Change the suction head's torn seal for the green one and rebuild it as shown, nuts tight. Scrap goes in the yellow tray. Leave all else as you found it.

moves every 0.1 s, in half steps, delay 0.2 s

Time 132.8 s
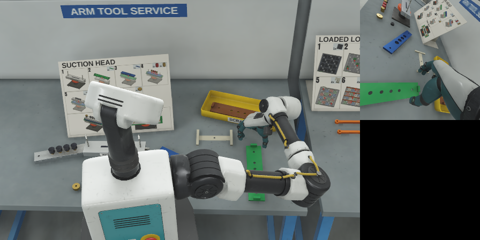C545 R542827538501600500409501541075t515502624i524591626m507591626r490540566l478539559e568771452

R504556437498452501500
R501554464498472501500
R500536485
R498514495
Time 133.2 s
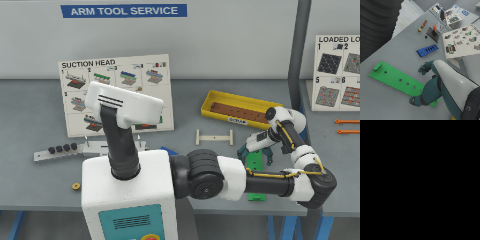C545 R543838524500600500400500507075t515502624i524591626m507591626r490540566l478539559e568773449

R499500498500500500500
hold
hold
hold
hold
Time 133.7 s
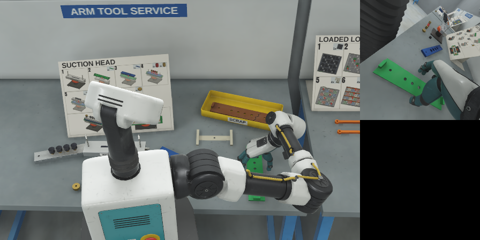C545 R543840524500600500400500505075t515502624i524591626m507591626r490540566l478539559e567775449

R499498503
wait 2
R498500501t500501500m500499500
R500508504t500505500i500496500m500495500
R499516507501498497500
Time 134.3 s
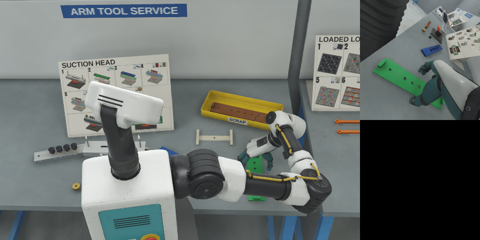C545 R543841524500600500400500506075t515502624i524591626m507591626r490540566l478539559e566776449

R497518503t500505500m500495500
R496514502500500500500t500505500i500496500m500495500
Ri500496500m500495500
Rt500504500i500496500m500495500
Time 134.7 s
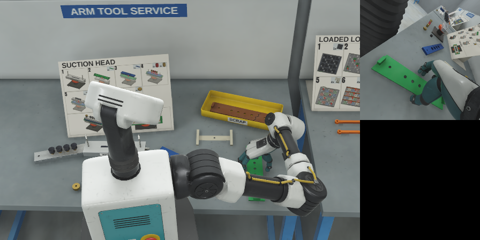C545 R543844525500600500400500505065t515507624i524587626m507586626r490540566l478539559e563781450

Rt500504500i500496500m500494500
Rt500504500i500496500m500494500
Rt500504500i500495500m500498500
Rt500504500i500495500m500500499
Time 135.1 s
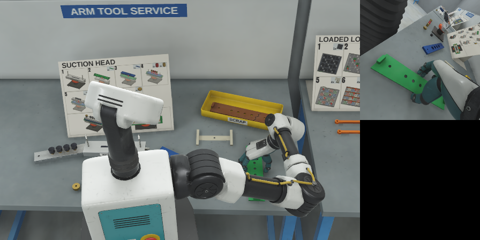C545 R543845525500600500400500505055t515511624i524582626m507580626r490540566l478539559e563781450

Rt500504500i500495500
Rt500504500i500499500
Rt500504500
Rt500505499i500496499m499497499
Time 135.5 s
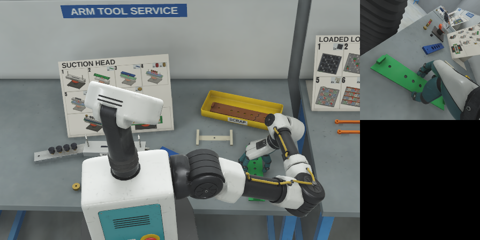C545 R543845525500600500400500505048t515517624i524579626m507579625r490540566l478539559e563781450

Rt501507499i500494499m499496499r500500498l501500498
Rm500495500r500500497
Rt500506499i499495500m500496500l500500497
Rt500506500i499496500m500495500r500500497
Rt500507499i499495499m500495499r500500497l500500498
Rt501509499m500495499l501501498
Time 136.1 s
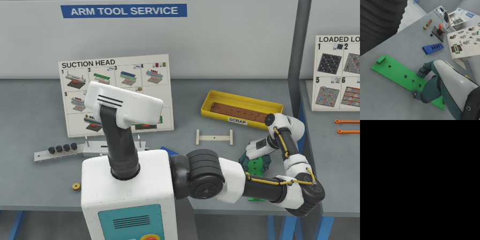C545 R543845525500600500400500505040t515521624i524575625m506577625r490540563l479540557e563781450

R499498498t501510498i500494499m500494499r500501498l501501498
Rt501511498r500501498l500501498
Rt501512497i500493499m500493498r500501498
R498496501t501513497r500501498l500501498
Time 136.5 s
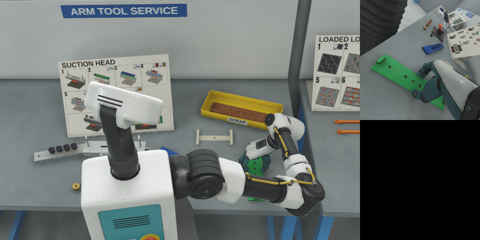C545 R543845525500600500400500505040t515521624i523574625m506577625r490541560l479540554e563781450

Rt501514497i499492499m500492498r500501498
R497494499
hold
R497492499t502515497r499501498l500500499
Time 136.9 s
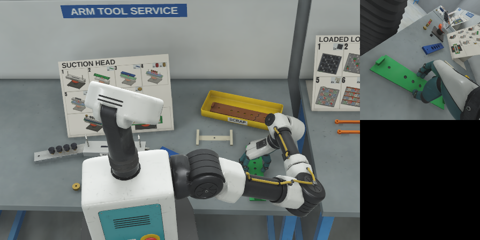C545 R543844525500600500400500505040t515521624i524574625m506577625r490542558l479542552e563781450

R497482499
R498468501
R498450501
R497436499
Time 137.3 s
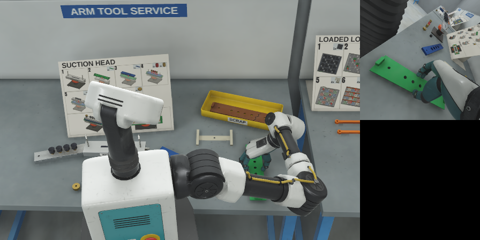C545 R543841525500600500400500505040t514521624i524574625m506577625r490542556l478542551e565778450

R499438498
R499450498
R497470499
R497488499
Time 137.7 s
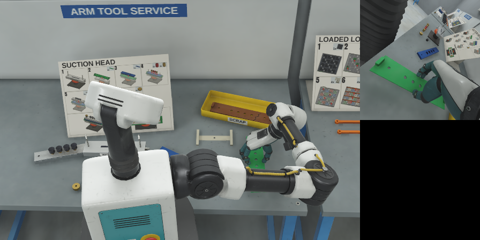C545 R543830525500600500400500505040t514521624i524574625m506577625r490542556l478542551e571765450

hold
hold
R495490522499510494500
R490480546499522487500
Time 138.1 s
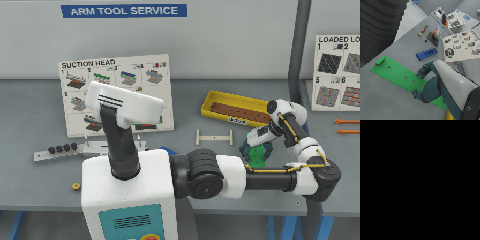C545 R543829525500600500400500505040t514521624i524574625m506577625r490542556l478542551e571764450

R483466574501538482500
R478454591502552479500
R472440598505558482500
R470432593507560486500
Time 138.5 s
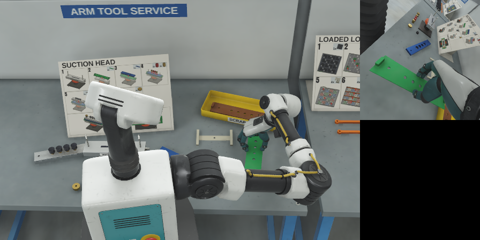C545 R541823539511599498405511531040t514521624i523574625m506577625r490542556l478542551e564778457

R468422585509560491500
R467418577512560497500
R467410568512560501500
R465410560513556505500
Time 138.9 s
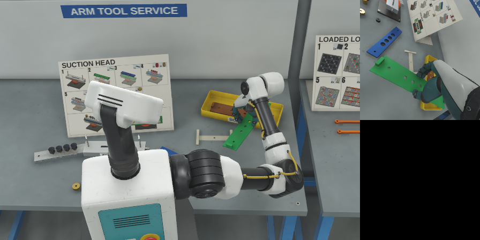C545 R535807558516599498428513569040t514521624i523574625m506577625r490542556l478542551e549788472

R470422546513546505500
R478444530509534505500
R489468514505518502500
hold
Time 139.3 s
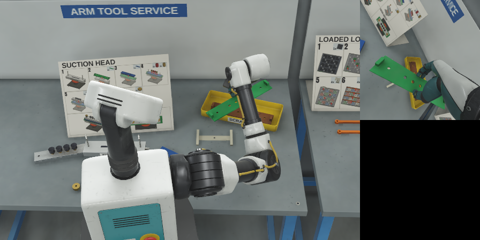C545 R529792569511599501456504590040t514521624i523574625m506577625r490542556l478542551e537789483

hold
hold
hold
hold
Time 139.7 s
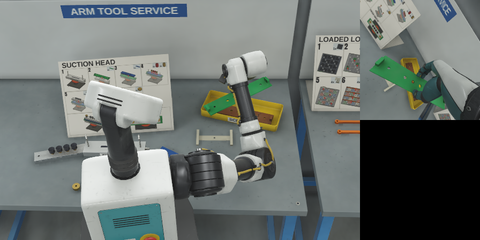C545 R529791569511599502458503591040t514521624i523574625m506577625r490542556l478542551e536790484

R497496497
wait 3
B499504499
B498510498
B498518497
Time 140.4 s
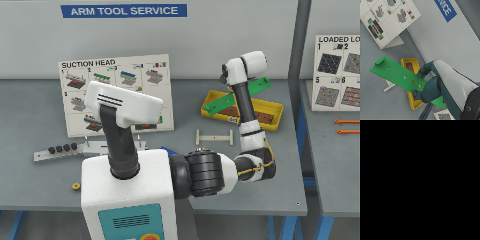C545 R529791569511599502458503591040t514521624i523574625m506577625r490542556l478542551e535790484

B497525495
B495532494
R494494496 B494539493
B494544491
